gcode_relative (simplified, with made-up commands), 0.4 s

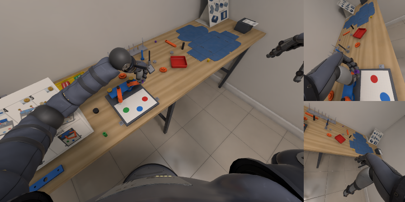R 379 -479 1128, 0 0 -100, 100 0 0, 96, tips 15 -12 123, 21 106 124, 4 106 125, -13 107 122, -28 104 102. L 560 -20 938, 0 0 -100, -86 50 0, 8, tips 15 -33 124, 24 -56 125, 7 -56 126, -10 -43 56, -22 -42 51. Base. Camera 120 -10 1395, 55 -8 -83, -14 -99 0

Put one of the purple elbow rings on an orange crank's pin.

T2 G91 G1 X28.5 Y0.7 Z3.1 A0.0 B0.0 C0.5 S0.0
